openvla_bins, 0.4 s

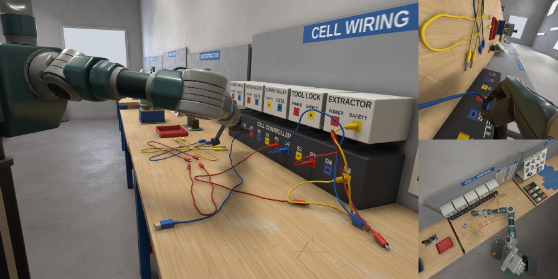R 139 -35 1082, 74 34 58, -51 -26 82, 4, tips 16 33 124, 16 59 126, 6 45 62, -10 43 55, -22 42 51. Base. Camera 339, 1 -97 -25

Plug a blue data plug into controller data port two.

143 145 149 106 158 166 0 128 132 126 129 125 126 128 128 129 128 128 128 128 128 128 128 128 128
